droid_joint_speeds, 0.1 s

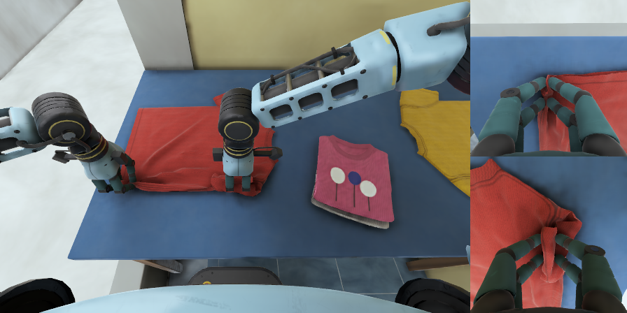R joints 116 13 -121 111 108 -60 -93, 364 -5 19, 0 0 -100, -100 0 0, 17, tips 19 -16 131, 19 17 131, -19 17 131, -19 -16 131. L joints 112 78 -122 132 -93 80 52, 356 281 19, 0 0 -100, 100 0 0, 0, tips 19 6 132, 19 -10 132, -19 -11 131, -19 4 131. Torso joints 591. Base. Head 0 56. Camera 124 1 479, 56 0 -83, 0 -100 0

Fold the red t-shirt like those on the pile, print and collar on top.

[0.00, 0.00, 0.00, 0.00, 0.00, 0.00, 0.00, 0.93, 0.000, 0.015, 0.000, 0.000, -0.013, 0.000, 0.000, -0.016, 0.000, 0.000, 0.014, 0.000, 0.00, 0.00, 0.00, 0.00, 0.00, 0.00, 0.00, 1.00, 0.000, 0.000, 0.000, 0.000, 0.000, 0.000, 0.000, 0.000, 0.000, 0.000, 0.000, 0.000, 0.000, 0.000, 0.000, 0.00, 0.00, 0.00]
